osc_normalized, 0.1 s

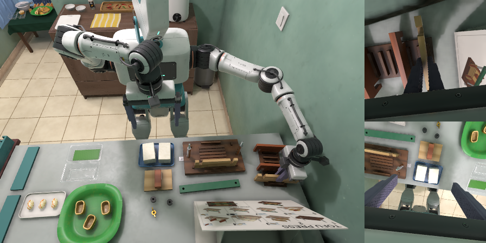R 440 12 1158, 0 0 -100, 0 -100 0, 128. L 551 520 854, 1 0 -100, 99 -14 1, 11. Base. Camera 849 53 1712, -59 7 -80, 9 100 2

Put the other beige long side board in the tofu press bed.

[0.000, 0.000, 0.000, 0.000, 0.000, 0.000, -1.00, 0.000, 0.001, 0.080, 0.000, 0.000, 0.000, 1.00, 0.000, 0.000, 0.000]
